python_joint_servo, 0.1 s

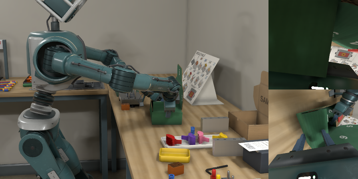R joints 79 39 -95 83 121 -45 32, 532 -61 930, 7 72 -69, 7 69 72, 56. L joints 72 42 -101 101 11 -54 89, 591 158 890, 82 -8 -57, 10 100 0, 2. Torso joints 415. Base. Camera 207 -1697 1386, 10 97 -21, 99 -10 0
right.servo_j([1.379, 0.673, -1.650, 1.456, 2.114, -0.794, 0.566])
right.gripper.move(0.056)
left.servo_j([1.257, 0.726, -1.754, 1.770, 0.195, -0.939, 1.550])
left.gripper.move(0.002)
torso.move(0.415)
base.move(0.000, 0.000, 0.000)

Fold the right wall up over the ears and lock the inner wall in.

right.servo_j([1.573, 0.517, -1.853, 1.468, 1.884, -0.809, 0.920])
left.servo_j([1.235, 0.722, -1.753, 1.765, 0.138, -0.937, 1.579])
left.gripper.move(0.000)
torso.move(0.412)
